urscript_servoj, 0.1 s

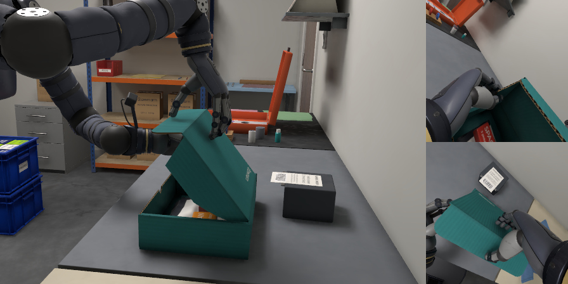R joints 81 11 -71 75 66 -98 58, 569 3 219, -43 0 -90, 90 1 -43, 76, tips 15 1 125, 21 92 125, 4 93 125, -13 93 121, -28 93 108. L joints 18 25 -54 105 -55 -74 169, 581 140 144, 95 -31 -9, -32 -95 -2, 0, tips 15 -40 124, 21 -53 125, 4 -54 125, -13 -54 122, -28 -50 110. Torso joints 719. Base. Camera 708 -820 386, -12 96 -24, 99 13 3
servoj([1.4061, 0.1851, -1.2458, 1.3033, 1.1533, -1.7022, 1.0210]) # right
rq_move(52) # right
set_thumb([0.015, 0.001, 0.125]) # right
set_index([0.021, 0.092, 0.125]) # right
set_middle([0.004, 0.093, 0.125]) # right
set_ring([-0.013, 0.093, 0.121]) # right
set_little([-0.028, 0.093, 0.108]) # right
servoj([0.3183, 0.4385, -0.9346, 1.8382, -0.9645, -1.2928, 2.9533]) # left
rq_move(255) # left
set_thumb([0.015, -0.040, 0.124]) # left
set_index([0.021, -0.053, 0.125]) # left
set_middle([0.004, -0.054, 0.125]) # left
set_ring([-0.013, -0.054, 0.122]) # left
set_little([-0.028, -0.050, 0.110]) # left
set_torso([0.719])
set_base([0.000, 0.000, 0.0000])

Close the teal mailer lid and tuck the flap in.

servoj([1.3954, 0.2065, -1.2565, 1.3634, 1.1120, -1.6776, 1.0546]) # right
rq_move(110) # right
set_thumb([0.015, 0.012, 0.125]) # right
set_index([0.021, 0.080, 0.125]) # right
set_middle([0.004, 0.081, 0.125]) # right
set_ring([-0.013, 0.079, 0.121]) # right
set_little([-0.028, 0.079, 0.109]) # right
servoj([0.3192, 0.4389, -0.9331, 1.8369, -0.9587, -1.2918, 2.9504]) # left
set_thumb([0.018, -0.056, 0.118]) # left
set_index([0.020, -0.044, 0.121]) # left
set_middle([0.004, -0.050, 0.123]) # left
set_ring([-0.013, -0.053, 0.121]) # left
set_little([-0.028, -0.051, 0.110]) # left
set_base([0.000, 0.000, 0.0003])
